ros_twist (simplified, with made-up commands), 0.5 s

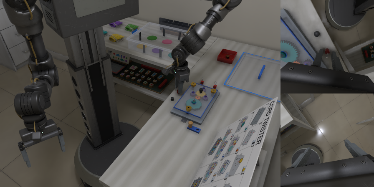R 333 -402 95, 23 -13 -97, -1 -99 13, 110. L 299 278 30, 0 0 -100, -93 37 1, 28. Base. Camera 954 -413 789, -63 44 -64, 60 80 -4

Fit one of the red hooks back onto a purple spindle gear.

right_twist: {linear: {x: 0.000, y: 0.000, z: 0.000}, angular: {x: 0.00, y: 0.00, z: 0.00}}
right_gripper: {position: 0.110}
left_twist: {linear: {x: 0.001, y: 0.000, z: -0.020}, angular: {x: 0.00, y: 0.00, z: 0.00}}
left_gripper: {position: 0.028}
cmd_vel: {linear: {x: 0.000, y: 0.000}, angular: {z: 0.000}}
